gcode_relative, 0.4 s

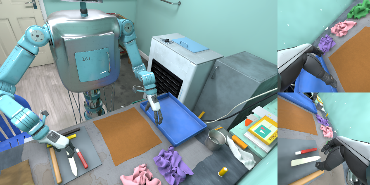R 480 -285 126, 0 0 -100, 72 69 0, 41, tips 15 19 124, 21 75 125, 4 76 125. L 494 195 129, 0 0 -100, -100 0 0, 96, tips 15 12 123, 21 -106 124, 4 -106 125. Base. Camera 945 -253 814, -62 46 -64, 53 84 9

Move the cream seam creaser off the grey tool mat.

T1 G91 G1 X0.9 Y7.8 Z-20.5 A0.1 B0.1 C15.2 S33.8
T1 M100 (thumb) -0.4 0.6 -0.1
T1 M100 (index) 0.0 -2.3 -1.0
T1 M100 (middle) 0.0 -2.9 0.7
